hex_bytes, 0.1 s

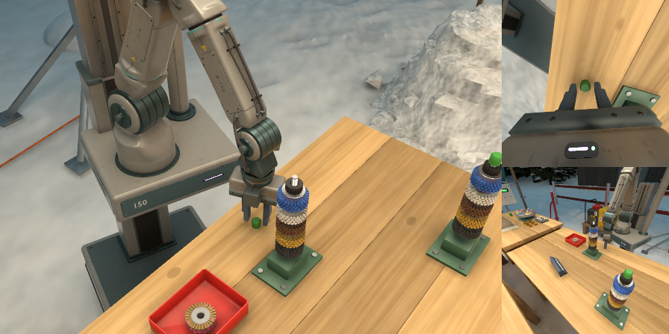R 16 841 777, 0 100 1, 95 1 -32, 33. Camera 869, 0 67 75, 100 0 0

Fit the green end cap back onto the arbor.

8027FD833800800800B29
